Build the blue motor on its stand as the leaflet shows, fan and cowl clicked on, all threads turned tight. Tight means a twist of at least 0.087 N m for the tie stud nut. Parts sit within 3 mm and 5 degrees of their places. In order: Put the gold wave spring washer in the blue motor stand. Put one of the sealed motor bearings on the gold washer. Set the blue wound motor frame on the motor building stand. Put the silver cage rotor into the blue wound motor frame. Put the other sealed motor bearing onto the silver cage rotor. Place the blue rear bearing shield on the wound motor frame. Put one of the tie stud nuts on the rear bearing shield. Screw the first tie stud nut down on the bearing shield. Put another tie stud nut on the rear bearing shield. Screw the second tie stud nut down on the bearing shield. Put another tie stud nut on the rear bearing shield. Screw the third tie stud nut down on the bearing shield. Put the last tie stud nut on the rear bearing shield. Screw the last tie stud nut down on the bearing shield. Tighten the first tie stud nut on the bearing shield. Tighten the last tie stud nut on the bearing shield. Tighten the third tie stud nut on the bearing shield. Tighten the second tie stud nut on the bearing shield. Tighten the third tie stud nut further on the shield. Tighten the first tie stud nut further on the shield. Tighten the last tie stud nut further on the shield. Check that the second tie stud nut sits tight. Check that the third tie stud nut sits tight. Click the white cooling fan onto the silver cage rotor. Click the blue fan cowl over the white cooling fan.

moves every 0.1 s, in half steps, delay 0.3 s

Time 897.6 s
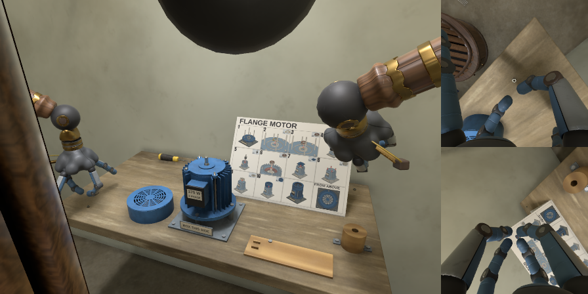C522 R585567406554557562417527548019t500481679i519500678m500519678r480500678e608466305 L374627454501600499407501537020t500520663i646500658m500480663r354500657e299491423

hold
hold
L501498498
L503498499
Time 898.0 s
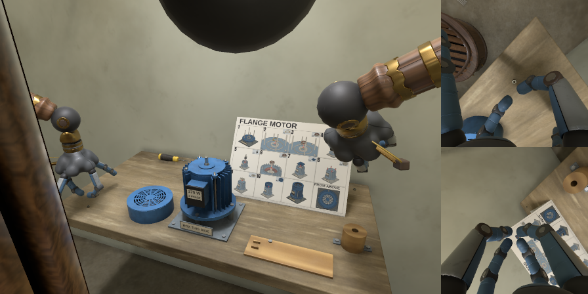C522 R585567406554557562417527548019t500481679i519500678m500519678r480500678e609466305 L375628454500600500407500537020t500520663i646500657m500480663r354500657e298493423

hold
hold
hold
L499508497500512500500
L498520496500522500500e505520503
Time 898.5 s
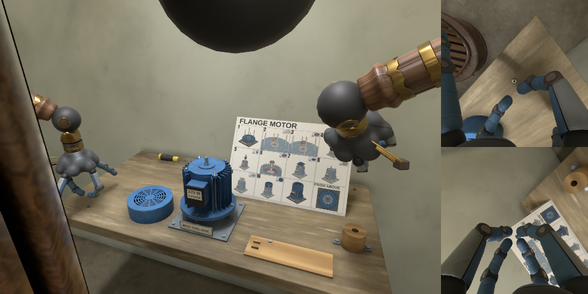C522 R585567406554557562417527548019t500481679i519500678m500519678r480500678e609466305 L375628454500600500407500537020t500520663i646500657m500480663r354500657e299493423

L498534496500524500500e500544493
L498542496500520500500e502546494
L498542496500512500500e507540500
L499536497e503544492
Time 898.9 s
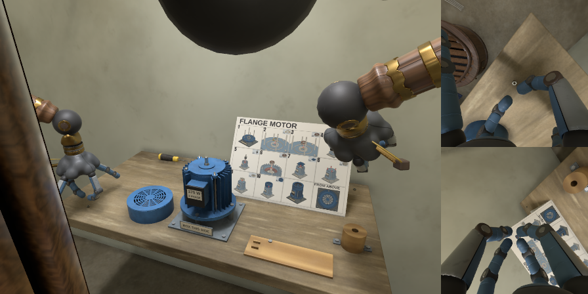C522 R585567406554557562417527548019t500481679i519500678m500519678r480500678e608466305 L375631454500600500412500547020t500520663i646500657m500480663r354500657e299495423

L500520500e499534490
L501506498e499516494
hold
hold
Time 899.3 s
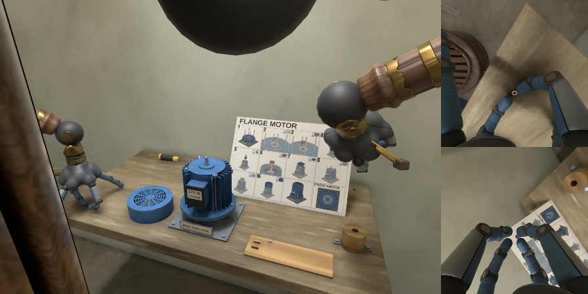C522 R585567406554557562417527548019t500481679i519500678m500519678r480500678e608466305 L375639454500600499415501553019t500519662i646500657m500481662r354500657e299504421

Lt500498501m500502501
Lt500496501m500504501
hold
Lt500496501m500504501
Lt500496501m500504501
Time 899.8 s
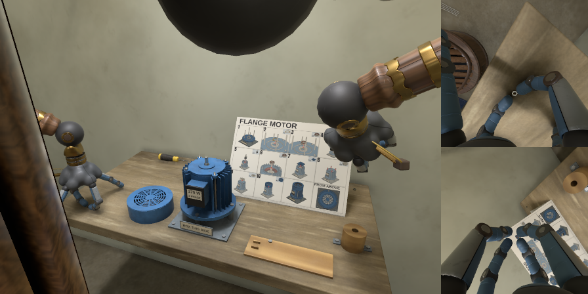C522 R585567406554557562417527548019t500481679i519500678m500519678r480500678e608466305 L375639454500600500415500553017t500518662i646500657m500482662r354500657e299506420

Lt500496501m500504501
Lt500498501m500501501
Lt500499499i498500501m500502498r501500501
Lt500498497i494500505m500504496r506500505
